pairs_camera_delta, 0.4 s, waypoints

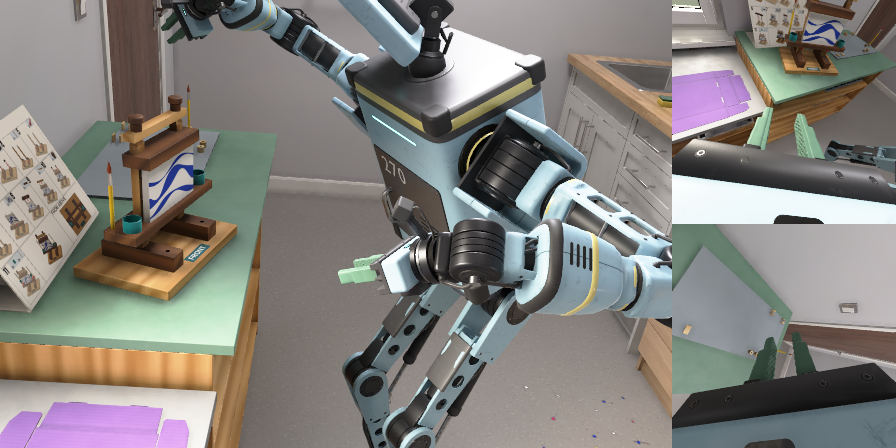R -399 -459 1614, -66 27 70, -43 -90 -5, 23. L 29 71 1013, -75 16 64, 57 -33 75, 32. Base. Camera 765, 8 -89 -45

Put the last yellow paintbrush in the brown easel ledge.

R: position x=-4 y=-69 z=+135 rotation rx=+14.8 ry=-4.1 rz=-12.9 | L: position x=+0 y=+0 z=+0 | base forward=+0 left=+0 turn_left=+0.0
